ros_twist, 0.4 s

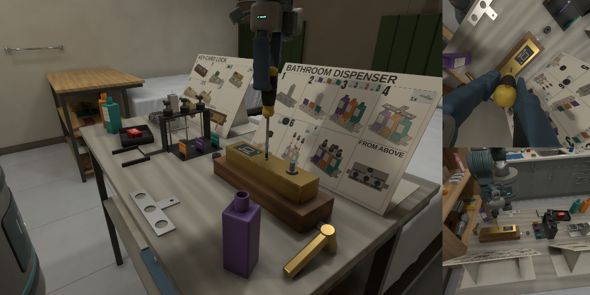R 638 -90 255, -1 0 -100, 93 36 -1, 31. Camera 195 -447 357, 60 69 -40, 75 -66 -2

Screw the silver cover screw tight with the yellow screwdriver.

twist: {linear: {x: 0.000, y: 0.003, z: 0.010}, angular: {x: 0.01, y: 0.01, z: 0.18}}
gripper: {position: 0.021}
